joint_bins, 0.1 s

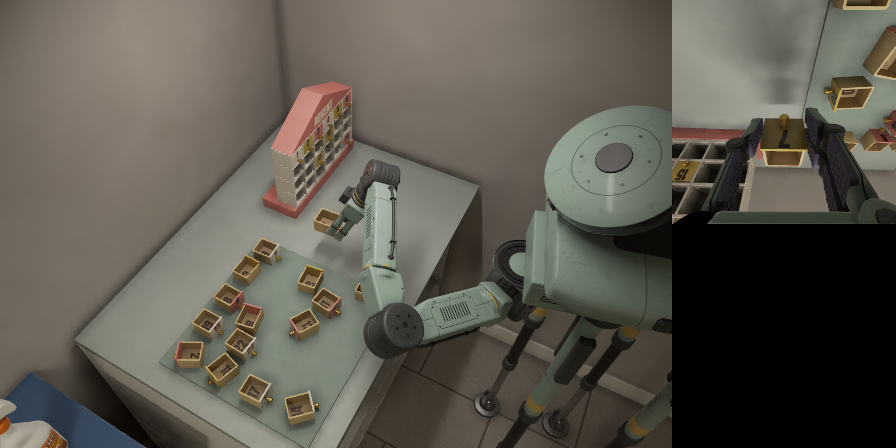R joints -50 106 66 123 -94 -90 -65, 673 -118 143, 41 -8 -91, 19 98 0, 49. Torso joints 556. Base. Camera 431 787 1255, 18 -62 -76, -97 -26 -1

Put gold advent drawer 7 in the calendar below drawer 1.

141 131 131 115 129 127 130 85 128 128 128 128
